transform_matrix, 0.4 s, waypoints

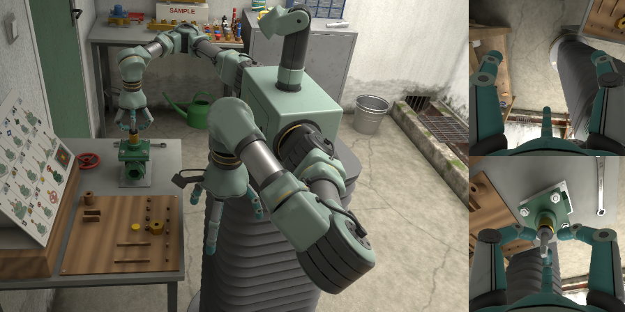R 393 -376 191, 1 1 -100, -90 -44 -2, 36, tips 0 -26 132, 22 13 132, -22 13 133. L 278 298 366, 0 0 -100, 50 -87 0, 142, tips 0 82 147, 71 -41 147, -71 -41 147. Base. Camera 487 890 967, -29 -77 -57, -95 29 9
right matrix: 0.442 -0.897 0.014 0.393 -0.897 -0.442 0.013 -0.376 -0.005 -0.018 -1.000 0.191; gripper: 0.036; thumb: 0.000 -0.026 0.132; index: 0.022 0.013 0.132; middle: -0.022 0.013 0.133
left matrix: 0.868 0.496 0.000 0.278 0.496 -0.868 0.000 0.298 0.000 0.000 -1.000 0.366; gripper: 0.142; thumb: 0.000 0.082 0.147; index: 0.071 -0.041 0.147; middle: -0.071 -0.041 0.147
base: 0.000 0.000 0.000

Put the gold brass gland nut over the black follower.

right matrix: 0.642 -0.767 0.009 0.393 -0.767 -0.642 0.016 -0.376 -0.006 -0.018 -1.000 0.217; gripper: 0.027; thumb: 0.000 -0.022 0.132; index: 0.018 0.011 0.132; middle: -0.019 0.010 0.133
left matrix: 0.869 0.496 0.000 0.278 0.496 -0.869 0.000 0.297 0.000 0.000 -1.000 0.366
